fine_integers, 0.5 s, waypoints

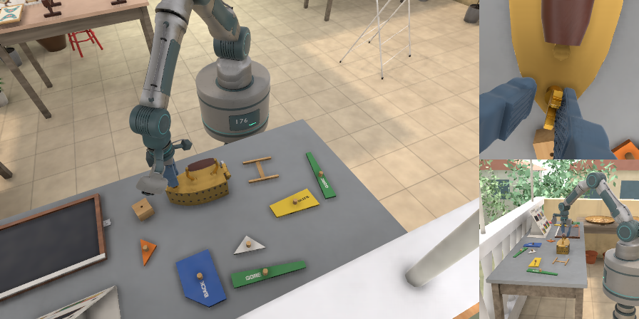R 505 -357 106, 0 0 -100, 99 -13 0, 23. Base. Camera 1075 -297 793, -64 18 -75, 32 95 -4
50530,-35701,10628,-23559,-20734,52,2280,0,0,0

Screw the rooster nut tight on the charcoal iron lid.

50530,-35701,17628,-23600,-20695,46,5774,15,76,1
